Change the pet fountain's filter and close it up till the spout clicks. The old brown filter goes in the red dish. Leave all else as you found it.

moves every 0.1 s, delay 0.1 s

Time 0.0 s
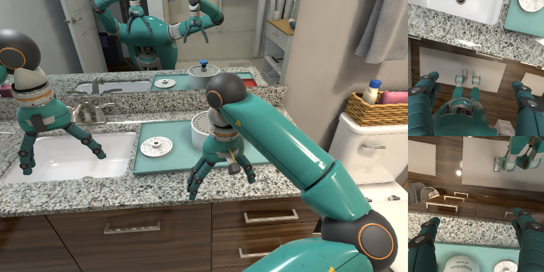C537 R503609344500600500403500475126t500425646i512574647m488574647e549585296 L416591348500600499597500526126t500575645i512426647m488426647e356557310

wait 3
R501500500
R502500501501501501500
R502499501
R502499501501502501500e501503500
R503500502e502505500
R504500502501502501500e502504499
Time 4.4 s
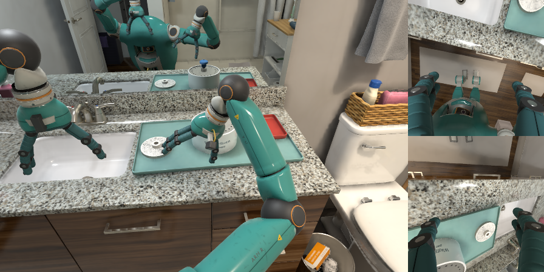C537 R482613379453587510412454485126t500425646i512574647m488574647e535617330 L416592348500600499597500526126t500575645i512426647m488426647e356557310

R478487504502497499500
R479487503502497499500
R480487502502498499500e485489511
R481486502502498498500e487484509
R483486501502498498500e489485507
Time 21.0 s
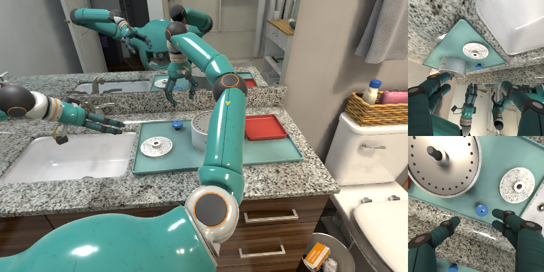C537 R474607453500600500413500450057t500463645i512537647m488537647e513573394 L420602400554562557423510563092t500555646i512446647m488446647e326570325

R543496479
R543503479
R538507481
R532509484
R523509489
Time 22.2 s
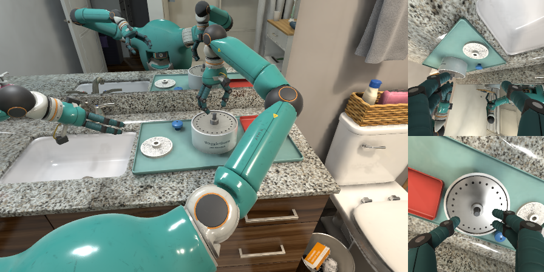C537 R503608437501600500413500450057t500463645i512537647m488537647e543576381 L420602400554562557423510562092t500555646i512446647m488446647e326570325

hold
R500500499
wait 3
R500510500t500505500i500495500m500495500
R500520500
R501525500i500495500m500495500
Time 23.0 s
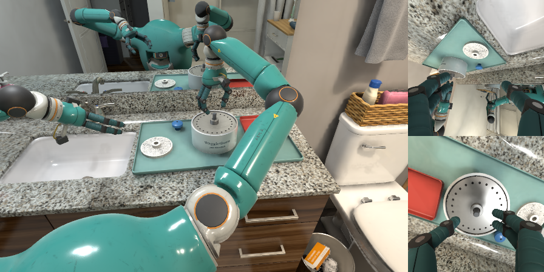C537 R502610437500600500413500450056t500463645i512536647m488536647e544577381 L420602400554562557423510562092t500555646i512446647m488446647e326570325

R501525500t500504500i500495500m500495500
R500520500500500501500t500504500i500495500m500495500
R500514500t500504500i500495500m500495500
R500507500t500504500i500495500m500495500
Rt500504500i500495500m500495500
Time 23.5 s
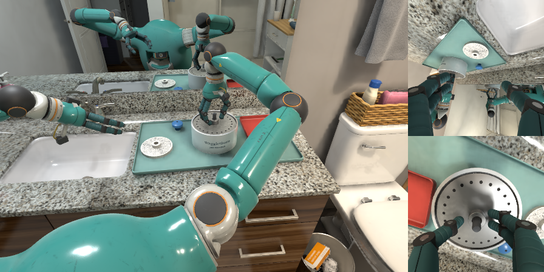C537 R503621437500600500413500450041t500470645i512528647m488529647e547581380 L420602400554562557423510562092t500555646i512446647m488446647e326570325

Rt500504500i500495500m500495500
Rt500504500i500495500m500495500
Rt500504500i500495500m500495500
Rt500504500i500495500m500495500
Rt500504501i500495500m500495500
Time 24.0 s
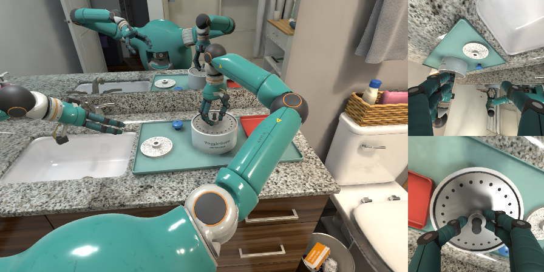C537 R503621437500600500413500450028t500476645i512521647m488522647e547581380 L420602400554562557423510562092t500555646i512446647m488446647e326570325

Rt500502499i500498499m500498499
Rt500508497i500494497m500494497
Rt500514494i500489496m500489496
R500498500t500516494i500488496m500488496
R500490499i500488496
R500480500e495492500
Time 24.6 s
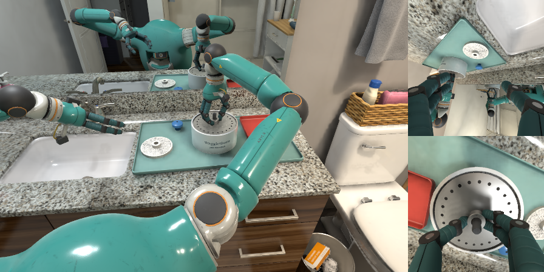C537 R503621437500600500413500450023t500479645i512519646m488519646e547581380 L420602400554562557423510562092t500555646i512446647m488446647e326570325

R500473500e492489501
R500469500e491489501
R500475500
R500483500
R500492500
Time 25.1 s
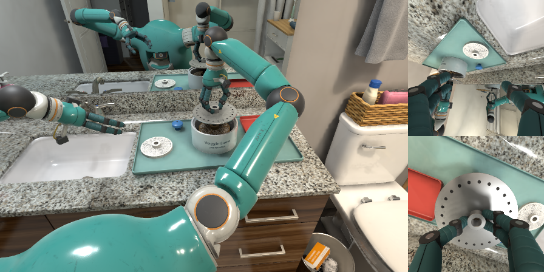C537 R503608437500600500413500450023t500479645i512519646m488519646e544576380 L420602400554562557423510562092t500555646i512446647m488446647e326570325

hold
hold
R495494493
R489489484499500500500
R481484474
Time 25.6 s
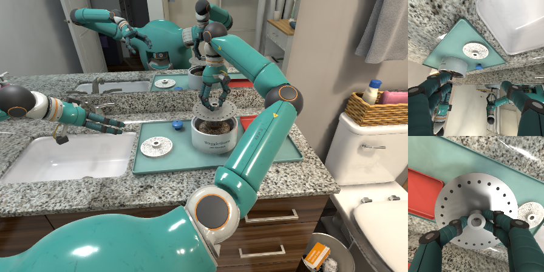C537 R502606436500600500413500450023t500479645i512519646m488519646e543575381 L420602400554562557423510562092t500555646i512446647m488446647e326570325

R476483467498501499500
R473487463
R471494461498500500500
R472505462
R474516464498500500500e500497498
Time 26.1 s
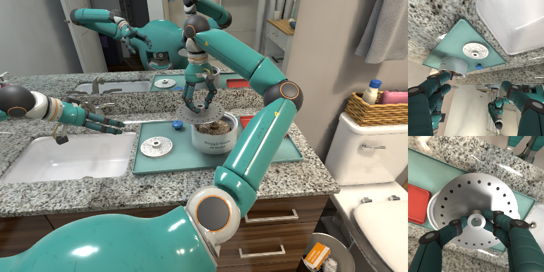C537 R488599418501600497413499451023t500479645i512519646m488519646e542572380 L420602400554562557423510562092t500555646i512446647m488446647e326570325

R478528470497500500500
R482538476
R488545483497500500500
R492547489
R495546494498500501500
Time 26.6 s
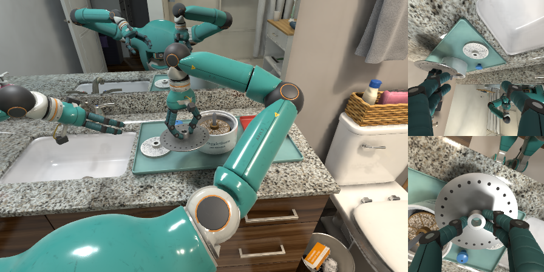C537 R477615403502600494413498451023t500479645i512519646m488519646e543574380 L420602400554562557423510562092t500555646i512446647m488446647e326570325

R497543497498500501500
R499536498498500500500e503507502
R500526499498500500500
R500517500 L500500499
R500512500499500500500
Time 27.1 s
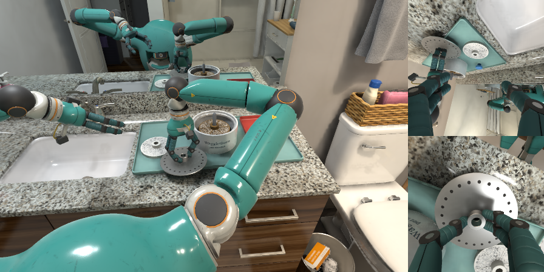C537 R475636401501599490413496451023t500479645i512519646m488519646e544580382 L420602400554562557422510562092t500555646i512446647m488446647e326570325

R500506500
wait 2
Rt500508498i500494499m500494499
R501500500t500499500i500499500m500499500
Rt500498500i500501500m500501500
R500498500t500498500i500503500m500503500
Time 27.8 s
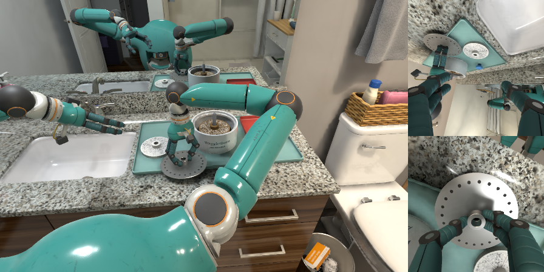C537 R475639401501599489413495451024t500478645i512519646m488519646e544581382 L420602400554562557423510562092t500555646i512446647m488446647e326570325

R500490500t500497500i500504500m500504500
R500479501501500500500t500492500i500509500m500509500
R501467502t500484500i500517500m500517500
R502457503502500500500i500516500m500516500
R505453507502500500500t500491500
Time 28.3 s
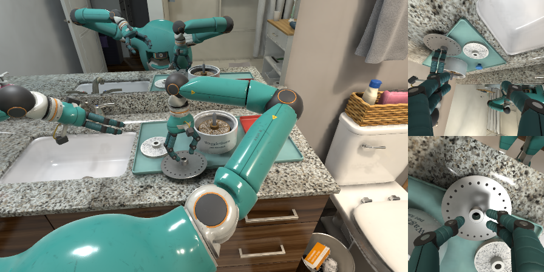C537 R475631402501599490413496451043t500468645i512529647m488529647e544579381 L420602400554562557423510562092t500555646i512446647m488446647e326570325

R509454512502500500500e498487495
R515460520502500500500
R520466527502500500500
R524476533502500500500
R526486537502500500500
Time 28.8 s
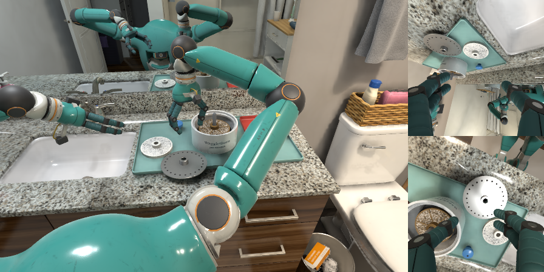C537 R482608410500600494413497451063t500460645i512539647m488539646e543573379 L420602400554562557422510562092t500555646i512446647m488446647e326569325

R528495539502500500500
R528502538502500500500
R526507535503500500500
R522509530
R515508521502500499500
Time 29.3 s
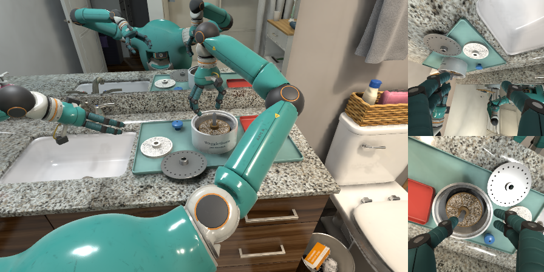C537 R498605430499600497413498451063t500460645i512539647m488539646e544576380 L420602400554562557422510562092t500555646i512446647m488446647e326569325

R509506513502500499500
R504503506
R502500502
hold
hold
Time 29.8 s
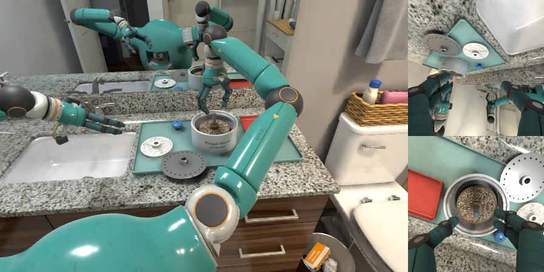C537 R503608437500600499413500450063t500460645i512539647m488539646e544577381 L420602400554562557423510562092t500555646i512446647m488446647e326569325

hold
R500509500t500505500i500495500m500495500e503500497
R500519501
R500527501t500505500i500495500m500495500
R500532501t500505500i500495500m500495500
R501530501t500505500i500495500m500495500
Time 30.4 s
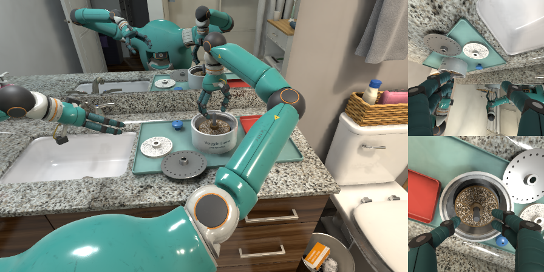C537 R503615437500600500413500450054t500464645i512535647m488535647e545579380 L420602400554562557423510563092t500555646i512446647m488446647e326570325

R500523501t500505500i500495500m500495500
R500516500t500505500i500495500m500495500
R500512500t500505500i500495500m500495500
R500506500t500505500i500495500m500495500
Rt500505500i500495500m500495500
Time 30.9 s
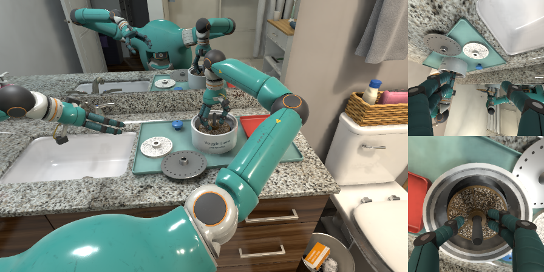C537 R503627437500600500413500451040t500471645i512528647m488528647e548582380 L420602400554562557423510562092t500555646i512446647m488446647e326570325

Rt500505500i500495500m500495500
Rt500505500i500495500m500495500
Rt500505500i500495500m500495500
Rt500499500i500499500m500495500
Rt500503499i500497499m500498499
R500501500t500509497i500493498m500495498
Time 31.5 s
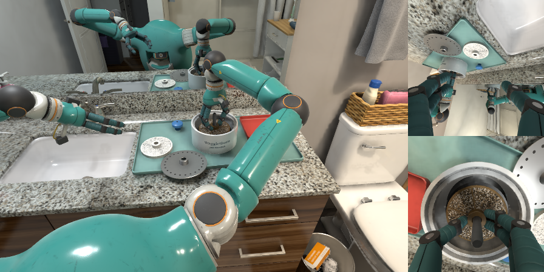C537 R503627437500600500413500451028t500476646i512522647m488521647e548582380 L420602400554562557423510562092t500555646i512446647m488446647e326570325

Rt500514495i500491497m500493497
Rm500492497
R500495500t500513496i500490497m500491498
R500486500
R500476500
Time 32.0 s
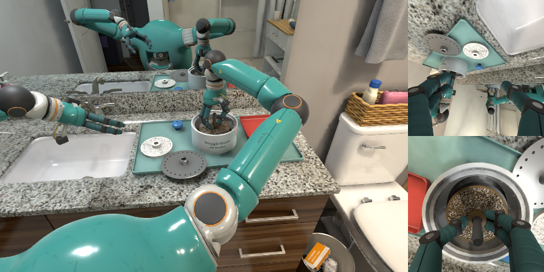C537 R503626437500600500413500451025t500479645i512521646m488521646e548582380 L420602400554562557423510562092t500555646i512446647m488446647e326570325

R500469500m500490497
R500466500t500513495i500489496e491487501
R500466500i500489497
R500471500
R500480500
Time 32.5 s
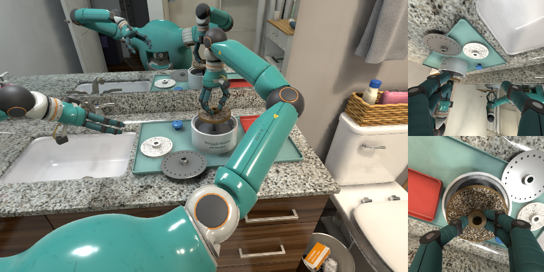C537 R503609437500600500413500450025t500479645i512521646m488521647e544577381 L420602400554562557422510562092t500555646i512446647m488446647e326570325

R500488500
R500495500
hold
R500500500
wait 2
R507496503
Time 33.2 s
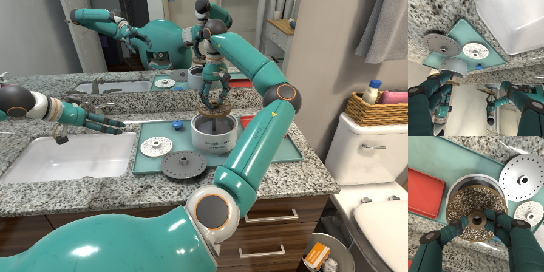C537 R503604437500600500413500450025t500479645i512521647m488521647e542575381 L420602400554562557423510562092t500555646i512446647m488446647e326570325

R517492507
R529495512
R538502515
R543508517
R544512518
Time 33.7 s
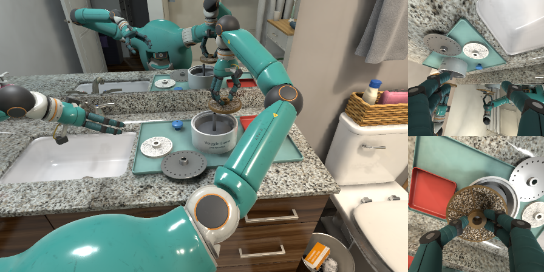C537 R515603441500600499413500450025t500479645i512521647m488521647e544576381 L420602400554562557423510562092t500555646i512446647m488446647e326570325

R543515518
R542517518
R541520517
R538523516
R536528515
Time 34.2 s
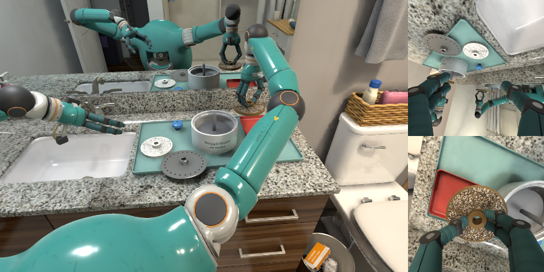C537 R539612450500600499413500451025t500479645i512521647m488521647e545580381 L420602400554562557422510562092t500555646i512446647m488446647e326570325

R532533514e499509505
R524537510500500500500
R515537506
R508532503
R502524501
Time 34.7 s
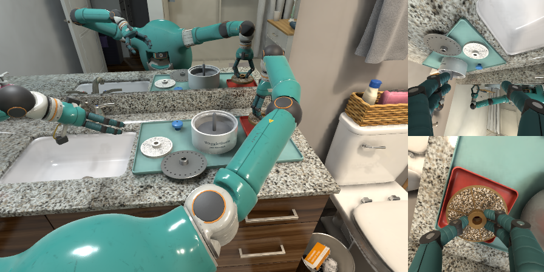C537 R554630456500600499413500451025t500479645i512521647m488521647e546586383 L420602400554562557422510562092t500555646i512446647m488446647e326570325

R500517500
R499511500
R500506500
hold
R500500500
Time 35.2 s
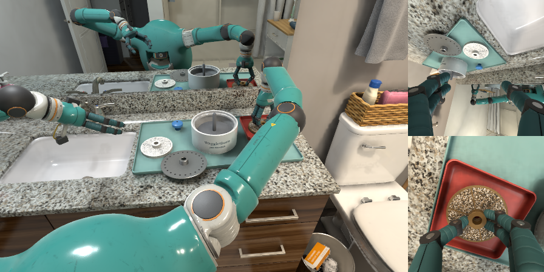C537 R554639456500600499413500451025t500479645i512521647m488521646e548589382 L420602400554562557423510562092t500555646i512446647m488446647e326570325

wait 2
Rt500507498i500494498m500495498
R500499500t500499500i500499500m500499500
Rt500499500i500502500m500501500
R500497500t500498500i500503500m500503500
R500488500t500497500i500504500m500504500
R498476499t500492500i500507500m500508500
R492465497t500487500i500512500m500513500
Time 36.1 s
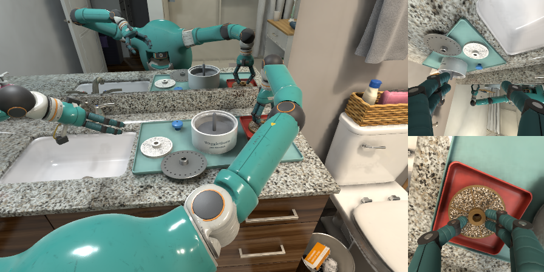C537 R554635456500600500413500451033t500475645i512525647m488524647e548589383 L420602400554562557423510562092t500555646i512446647m488446647e326570325

R484457495
R472459492
R464465488
R458472486
R454478485500500500500t500499500e498488496
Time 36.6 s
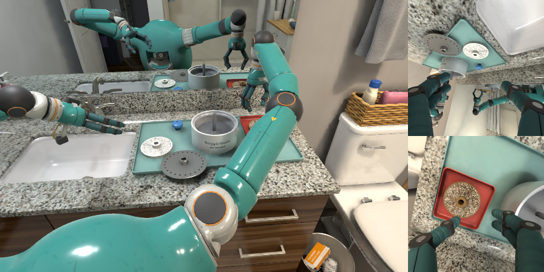C537 R541614452500600500413500451056t500463645i512536647m488536647e545582382 L420602400554562557423510562092t500555646i512446647m488446647e326570325

R452483484
R451487484
R450491484
R449493484
R449496484
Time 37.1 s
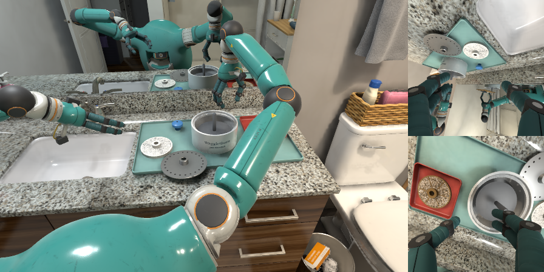C537 R513607444501600500413500450057t500462645i512536647m488536647e543577382 L420602400554562557423510562092t500555646i512446647m488446647e326570325

R449498484
R450501484e484492506
R450503484e482492506
R449506483e480494507
R449509484
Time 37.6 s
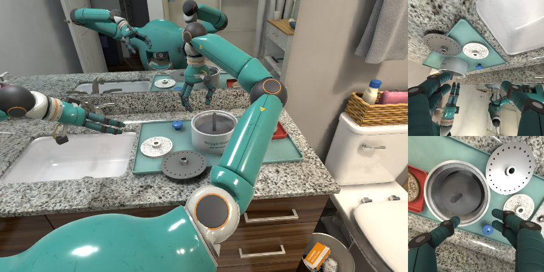C537 R485607436500600500413500450057t500462645i512536647m488536647e534573386 L420602400554562557422510562092t500555646i512446647m488446647e326570325

R450511484
R451515485
R454520485
R457524486501500500500
R465529489
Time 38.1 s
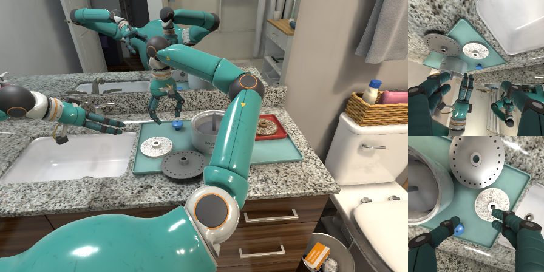C537 R458615429501600499413500450057t500462645i512536647m488536647e521573391 L420602400554562557422510562092t500555646i512446647m488446647e326570325

R474531492
R486526495
R494519498e498503502
R499510500
hold
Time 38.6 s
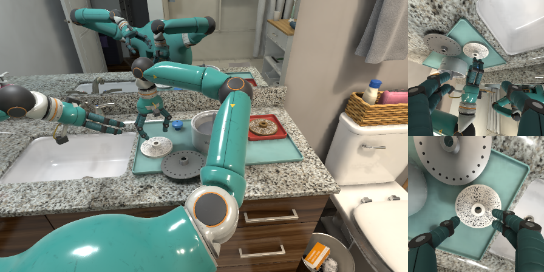C537 R448628426501600500413501451057t500462645i512536647m488536647e515576395 L420601400554562557423510562092t500555646i512446647m488446647e326570325

hold
hold
hold
R500508499t500505500i500495500m500495500
R499516497
R499520498t500505500i500495500m500495500
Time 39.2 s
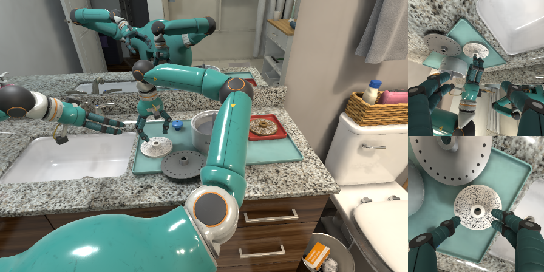C537 R448631426500600500413500450052t500465645i512534647m488534647e515577395 L420602400554562557423510562092t500555646i512446647m488446647e326570325

R500520499t500505500i500495500m500495500
R500517499t500505500i500495500m500495500
R500512500t500505500i500495500m500495500
R500506500t500505500i500495500m500495500
R500502500t500505500i500495500m500495500
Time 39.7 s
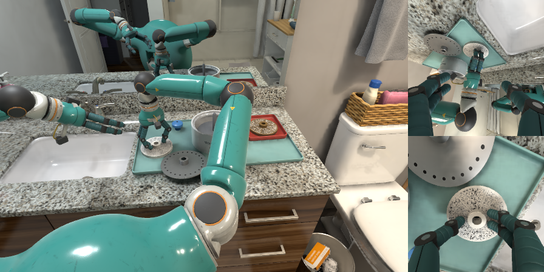C537 R448640425500600500413500451038t500472645i512527647m488527647e516580396 L420602400554562557423510562092t500555646i512446647m488446647e326570325

Rt500505500i500495500m500495500
Rt500505500i500495500m500495500
Rt500499500i500495500m500495500
Ri500495500m500495500
Rt500504499i500498499m500498499
